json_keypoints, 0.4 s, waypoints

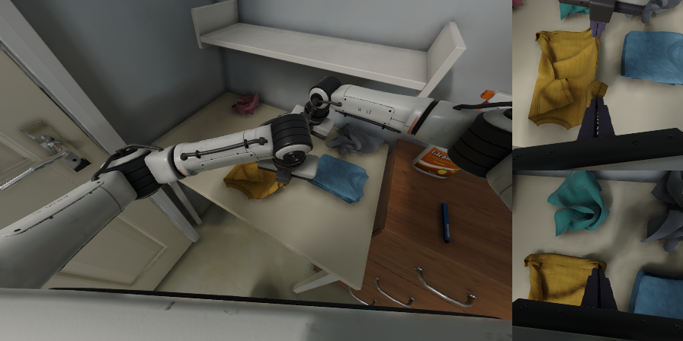R 646 -140 848, 29 2 -96, -44 -88 -16, 2. L 455 -66 883, 35 -9 -93, -25 -97 0, 3. Base. Head 3 52. Camera 145 4 1308, 62 3 -78, 5 -100 0
{"right": {"points": [611.4, -142.4, 962.7, 651.4, -129.8, 849.7, 641.6, -149.3, 846.2]}, "left": {"points": [412.7, -54.3, 994.2, 452.2, -76.9, 882.5, 458.1, -54.5, 882.5]}, "base": [0.0, 0.0, 0.000], "head": [0.053, 0.899]}

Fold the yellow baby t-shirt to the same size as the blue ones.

{"right": {"points": [614.4, -130.5, 967.9, 657.3, -120.7, 855.6, 646.8, -141.7, 852.3]}, "left": {"points": [426.9, -23.2, 1003.7, 464.5, -50.6, 892.5, 473.0, -29.3, 892.5]}, "base": [-0.2, 0.0, 0.000], "head": [0.054, 0.898]}
